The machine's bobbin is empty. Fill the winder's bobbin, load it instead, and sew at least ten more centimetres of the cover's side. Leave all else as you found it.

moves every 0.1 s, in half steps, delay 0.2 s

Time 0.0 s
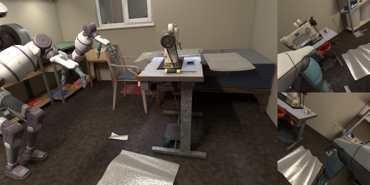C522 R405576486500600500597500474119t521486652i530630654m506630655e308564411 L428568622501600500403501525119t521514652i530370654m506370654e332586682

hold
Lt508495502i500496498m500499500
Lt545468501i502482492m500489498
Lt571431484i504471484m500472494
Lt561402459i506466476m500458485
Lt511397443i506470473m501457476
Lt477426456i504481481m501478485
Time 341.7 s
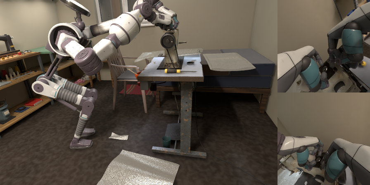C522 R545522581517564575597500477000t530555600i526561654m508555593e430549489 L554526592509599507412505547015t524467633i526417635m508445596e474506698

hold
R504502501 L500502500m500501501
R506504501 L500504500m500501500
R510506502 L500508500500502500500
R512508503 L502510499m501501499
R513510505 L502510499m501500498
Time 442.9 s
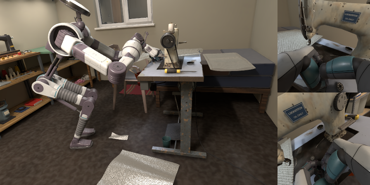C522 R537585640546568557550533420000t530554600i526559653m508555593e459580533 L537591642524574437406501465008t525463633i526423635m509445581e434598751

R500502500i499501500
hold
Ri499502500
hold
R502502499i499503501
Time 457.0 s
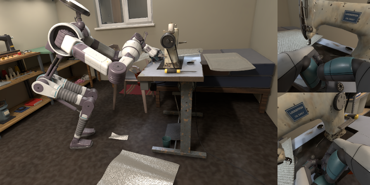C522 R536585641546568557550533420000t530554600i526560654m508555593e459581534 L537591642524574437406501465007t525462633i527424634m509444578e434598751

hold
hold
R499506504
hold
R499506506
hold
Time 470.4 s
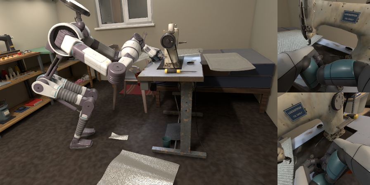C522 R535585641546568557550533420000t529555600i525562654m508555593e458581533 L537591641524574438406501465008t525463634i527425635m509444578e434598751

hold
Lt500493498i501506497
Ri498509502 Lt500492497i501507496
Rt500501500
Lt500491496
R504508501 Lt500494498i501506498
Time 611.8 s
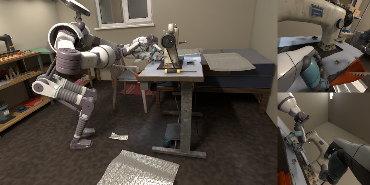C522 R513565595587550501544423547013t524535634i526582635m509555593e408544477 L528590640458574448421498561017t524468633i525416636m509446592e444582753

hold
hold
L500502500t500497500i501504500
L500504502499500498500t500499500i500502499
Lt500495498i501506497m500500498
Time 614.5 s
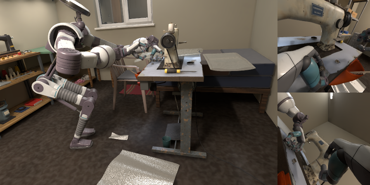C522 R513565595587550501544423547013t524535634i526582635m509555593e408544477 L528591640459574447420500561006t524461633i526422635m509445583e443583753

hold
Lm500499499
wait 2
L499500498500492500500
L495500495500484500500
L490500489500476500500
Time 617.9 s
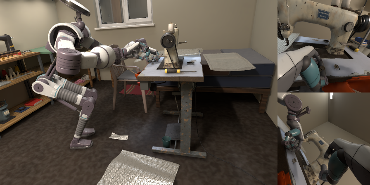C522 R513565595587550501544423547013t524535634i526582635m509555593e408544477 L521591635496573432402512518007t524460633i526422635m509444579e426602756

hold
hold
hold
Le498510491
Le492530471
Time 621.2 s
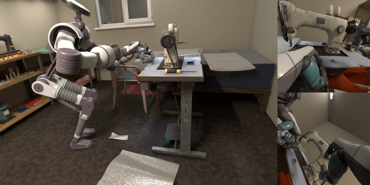C522 R513565595587550501544423547013t524535634i526582635m509555593e408544477 L514592637502572430403519517007t524460633i526422635m509444579e414616749

L498504500
hold
hold
L500504498
L502504499
hold
hold
L502504499
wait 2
L502504499t502494498i501507497
hold
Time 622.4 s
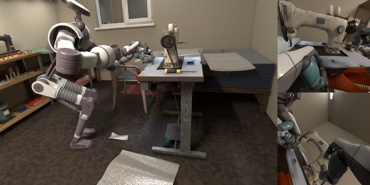C522 R513564595587550501544423547013t524535634i526582635m509555593e408544477 L514592637502572430403519517007t524460633i526422635m509444579e414616749

hold
hold
L502502499
L504502499
hold
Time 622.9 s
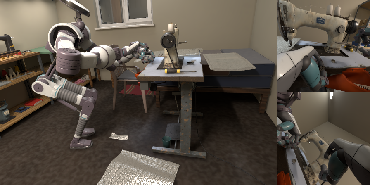C522 R513565595587550501544423547013t524535634i526582635m509555593e408544477 L514592637502572430403519517007t525461633i526422634m509444579e415616749

hold
hold
L502502499
L505502497
hold
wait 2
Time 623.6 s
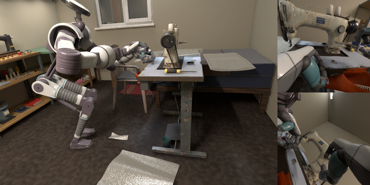C522 R513565595587550501544423547013t524535634i526582635m509555593e408544477 L515592637502572430403519517007t526461633i526422634m509444579e415616748

hold
L504502499
hold
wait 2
L502500499
L502498499t499493498
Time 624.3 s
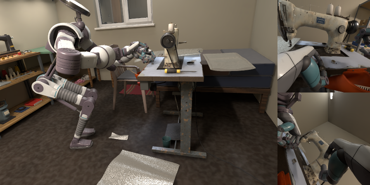C522 R513565595587550501544423547013t524535634i526582635m509555593e408544477 L515592637502572430403519517007t526461633i526422634m509444579e415616748

L502498499
L502498499
hold
hold
hold
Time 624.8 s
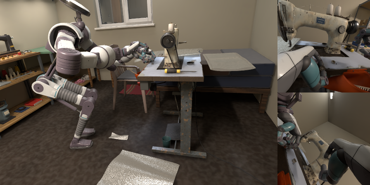C522 R513565595587550501544423547013t524535634i526582635m509555593e408544477 L516591637502572430403519517007t524461633i526422635m509444579e416616748

L511498498502500507500
L522498495505500515500
L535496490507500524500
L538498488508500527500
L529500492507500520500
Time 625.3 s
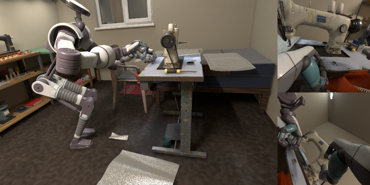C522 R513565595587550501544423547013t524535634i526582635m509555593e408544477 L519591636495573432402510518007t524461633i526422635m509444579e422613745

L513504497
hold
hold
hold
Lt500495498i501506498
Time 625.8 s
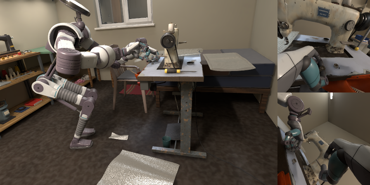C522 R513565595587550501544423547013t524535634i526582635m509555593e408544477 L523591635488575435402500518007t524461633i526422635m509444579e429609743

Lt500498499i500502499
Lt500501500i500499500
hold
Lt500501500i500499500
Lt500501500i500499500
Lt500502500i500498500
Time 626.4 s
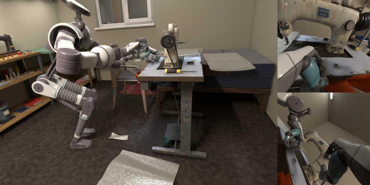C522 R513565595587550501544423547013t524535634i526582635m509555593e408544477 L523591635488575435402500518009t524462633i526421635m509444579e428609743

Lt500502500
Lt500502500
Lt500502500
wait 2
Lt500501501
hold
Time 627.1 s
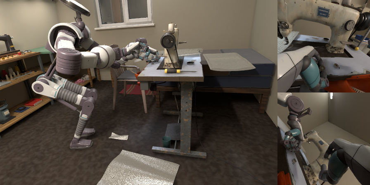C522 R513565595587550501544423547013t524535634i526582635m509555593e408544477 L523591635488575435402500518013t525465633i526419635m509444579e428609743

hold
L502476509
L504456517t499500500
L505458515m500501504
Lm500500507
Lm500500507
Lm500500508
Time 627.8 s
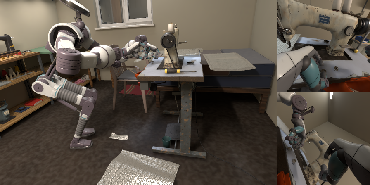C522 R513565595587550501544423547013t524535634i526582635m509555593e408544477 L523585637488575435402500518013t524465633i526419635m509445583e431606744

Lm500501506
Lt500501502i499498503m500500504
Lt501507509i497489512
Lt501525519i496471519m500500501
Lt500537517i497461513m500500501
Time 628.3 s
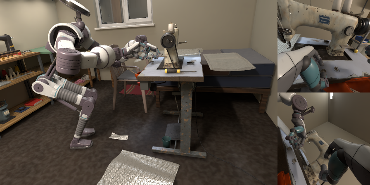C522 R513565595587550501544423547013t524535634i526582635m509555593e408544477 L523585637488575435402500518017t524468637i525414641m509445591e431606744

Lt500537508i499469504m500500501
Lt497522500i500486499m500500501
Li500494499
Lt498504499
hold
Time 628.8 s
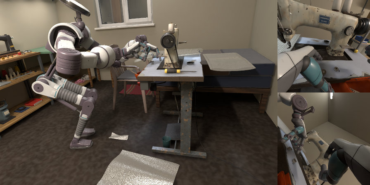C522 R513565595587550501544423547013t524535634i526582635m509555593e408544477 L523585637488575435402500518083t522512653i521372653m509445593e431606744

Lt499494501i500502501
Lt500489501i500505501
Lt500487501i500508501
Lt500490500i500509500
Li500509500
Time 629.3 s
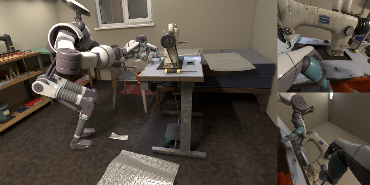C522 R513565595587550501544423547013t524535634i526582635m509555593e408544477 L523585637488575435402500518069t522502653i522380655m509446593e431606744

Li500509500
Lt500499498i500510500
Lt500495500i500510500
Lt500491500i500510500
Lt500490500i500510500
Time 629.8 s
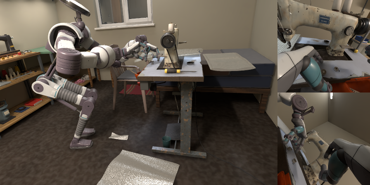C522 R513565595587550501544423547013t524535634i526582635m509555593e408544477 L523585637488575435402500518055t522496653i522394654m509446593e431606744

Lt500489500i500511500
Lt500489500i501511500
Lt500489500i501511500
Lt500490500i500505500
Lt500490500i500504500
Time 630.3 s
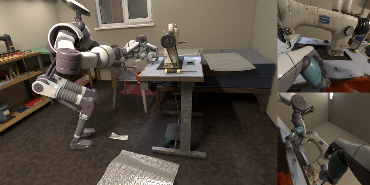C522 R513565595587550501544423547013t524535634i526582635m509555593e408544477 L523585637488575435402500518030t522479653i522412655m509446593e431606744

Lt500499500i500503500
Lt501492499i502513498m500500497
Lt500499500i500501500m499500500
Lt500499500i500499500m500500501
Lt499500500i499494501
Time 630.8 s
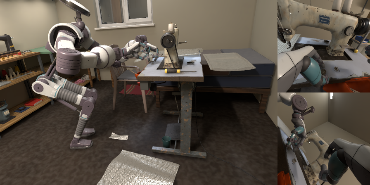C522 R513565595587550501544423547013t524535634i526582635m509555593e408544477 L523585637488575435402500518015t522469653i524421654m508446591e431606744

hold
hold
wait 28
L502502500500500498500t500497500i500502500
L502506500t500496499i500504499
L500508500499500498500t500499500i500501500
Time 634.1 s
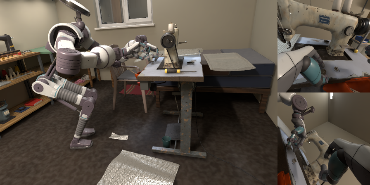C522 R513565595587550501544423547013t524535634i526582635m509555593e408544477 L523585637489575435402501518017t521468653i523416655m509445593e431606744

L500508500499500498500t500499500i500501500
L500508502499500496500t501494499i501506499m500500498
L500508500t500501500i500501500m499500500
L500506500499500498500t499500500i500501500
Lt499497500i500503500m500500498
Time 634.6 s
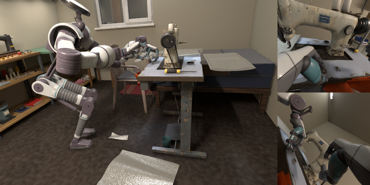C522 R513565595587550501544423547013t524535634i526582635m509555593e408544477 L523587637491575434402503518010t523464652i523421654m509445592e429608744

Lm501500496
Lt499502501i500497501m500500501
Lt498503501i499495501
Li500498500m500500503
Lt499497500i501506499m501500500
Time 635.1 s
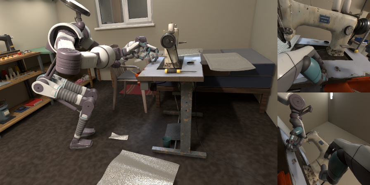C522 R513565595587550501544423547013t524535634i526582635m509555593e408544477 L523587637491574434402504518011t523463653i523419655m508446592e429608744

Lt499492498i501512497m500500496
Lt500487497i502515496
Li502512497m500500496
Lt500487497m500500496
Lm500500496
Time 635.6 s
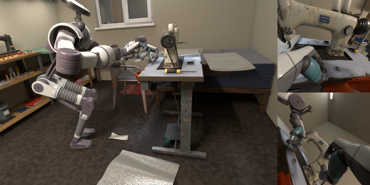C522 R513565595587550501544423547013t524535634i526582635m509555593e408544477 L523587637491574434402504518007t523462653i524424654m509445589e429608744

Lm500500496
L502506500m500500496
hold
Lm500500496
hold
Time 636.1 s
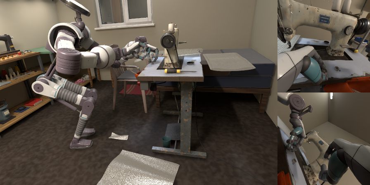C522 R513564595587550501544423547013t524535634i526582635m509555593e408544477 L523587637491574434402504518007t524462653i524424655m509445582e429608744

hold
Lt499488496m500499499
hold
hold
hold
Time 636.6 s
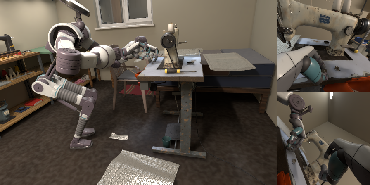C522 R513565595587550501544423547013t524535634i526582635m509555593e408544477 L524587637491574434402504518007t524462653i524424655m509444579e429608744

L500502500t499492498i501508498
L502500500t500498499i500502499
Lt500501500i500499500
hold
Lt500501500
Li500499500
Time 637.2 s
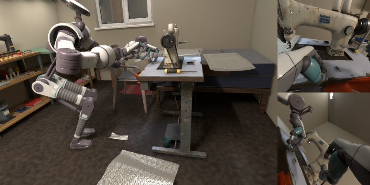C522 R513565595587550501544423547013t524535634i526582635m509555593e408544477 L524587637491574434402504518009t523463653i524422655m509444579e429608744

Lt500503500i499497500
Lt500504500i499496500
Lt500504500i500498500
Lt500503500
hold
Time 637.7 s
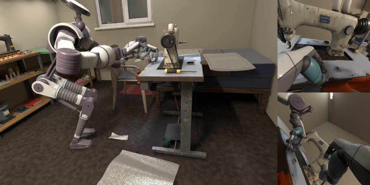C522 R513565595587550501544423547013t524535634i526582635m509555593e408544477 L524587637491574434402504518015t524467653i523418655m509444579e429608744

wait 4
Lt500500501
hold
Lt500499500
hold
hold
L500502500
L500504500
L500506500500500502500
L500500500500500500500t499500500
Lt498500500
hold
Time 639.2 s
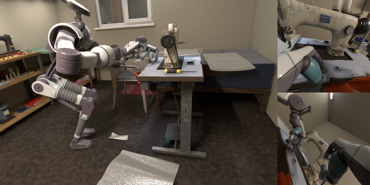C522 R513565595587550501544423547013t524535634i526582635m509555593e408544477 L524587638490574434402503518015t525467653i524418655m509444579e429608744

hold
hold
hold
L500500498
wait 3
Lt498498500i500503500m500501514
Lt498497500i500504500
Li500504500
Lt498497500i500503500
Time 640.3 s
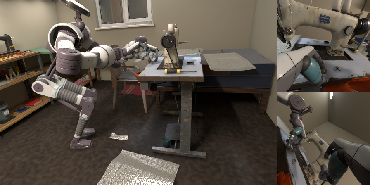C522 R513565595587550501544423547013t524535634i526582635m509555593e408544477 L524587637491574434402504518013t523466653i524420655m509446587e429608744

Lt499497500
Lt499500500i500501500
Lt499498499i501504499m500500499
Lt499497499i501505498m500501496
Lt499496499i501505499
Li500503500m500500496
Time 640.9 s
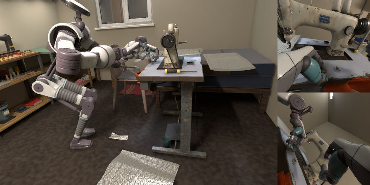C522 R513565595587550501544423547013t524535634i526582635m509555593e408544477 L524587637491574434402504518009t523464653i524424655m509445592e429608744

Lt499497500i500502500m500500496
hold
Li500503499m500500498
Lt499497499
Lt499495499i501505499m500499499
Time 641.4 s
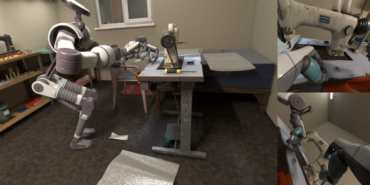C522 R513565595587550501544423547013t524535634i526582635m509555593e408544477 L524587637491574434402504518008t523464653i524424655m509446586e429608744

Lm500500498
hold
Lm500500499
hold
hold
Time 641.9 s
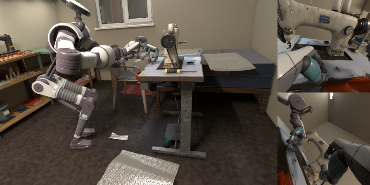C522 R513565595587550501544423547013t524535634i526582635m509555593e408544477 L524587637491574434402504518008t523464653i524424655m509445583e429608744

hold
L498502500
L496502501
L494502501
L496502501
L496502501
L496502501
L493502502
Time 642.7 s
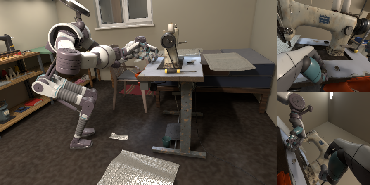C522 R513565595587550501544423547013t524535634i526582635m509555593e408544477 L523587637491574434402504518008t523463653i524424655m509445583e428608745

L496502501
hold
hold
Lt500498499i500503499
Lt500499500i500500501
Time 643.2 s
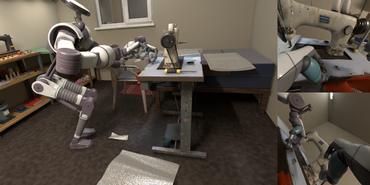C522 R513565595587550501544423547013t524535634i526582635m509555593e408544477 L522587638491574434402504518008t523463653i524424655m509445583e428609745

Lt500501500i500499500
hold
Lt500502500i500499499
hold
Lt499506500i499496500
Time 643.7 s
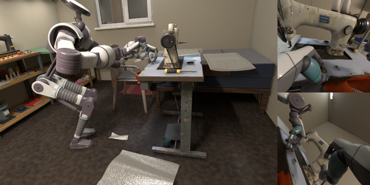C522 R513565595587550501544423547013t524535634i526582635m509555593e408544477 L522587638491574434402504518010t523464653i524422655m509445583e428609745

Lt499506500
hold
Lt499500500i500498500m500500503
Lt499497500m500499505
hold
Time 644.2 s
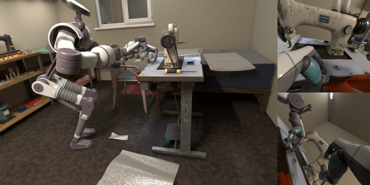C522 R513565595587550501544423547013t524535634i526582635m509555593e408544477 L522587638491574434402504518018t523470653i523418655m509445584e428609745

Lm500500503
Lm500500503
hold
Lm500500502
Lm500500502
hold
Lm500501502
hold
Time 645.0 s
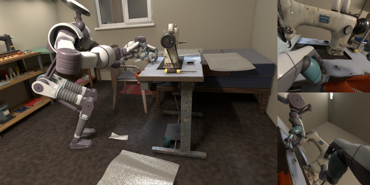C522 R513565595587550501544423547013t524535634i526582635m509555593e408544477 L522587638491574434402504518015t522467653i523417655m509446593e428609745

hold
L500502500
L500508500
L500510500
L500500500
Li499500499
hold
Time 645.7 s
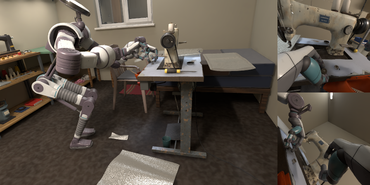C522 R513564595587550501544423547013t524535634i526582635m509555593e408544477 L522587638491574434402504518015t522467653i524417655m509446593e427609745

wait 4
L500502500
hold
hold
L498502500499500496500i500500501
L498502501498500491500
Lt499500500
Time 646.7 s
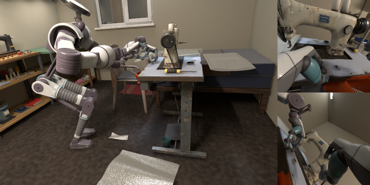C522 R513565595587550501544423547013t524535634i526582635m509555593e408544477 L522587638492574433402506518015t522467653i523417655m509446593e427609745

L498502500
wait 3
Lt499498501i500504500
Lt499499500i500504499m500500499
Lt500495499i501508498m500500497
Lt499498500i500501500m499500500
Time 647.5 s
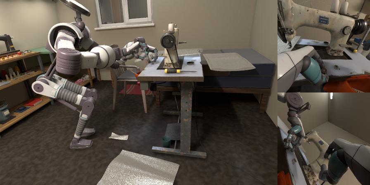C522 R513565595587550501544423547013t524535634i526582635m509555593e408544477 L522587638494574433402508518012t522465653i523419655m509446593e426610745

Lt499500500
Lt499497499i500502499m499500500
Lt500495499i501505499m500501496
Lt499496499i500503499
Lt499495499m501500496
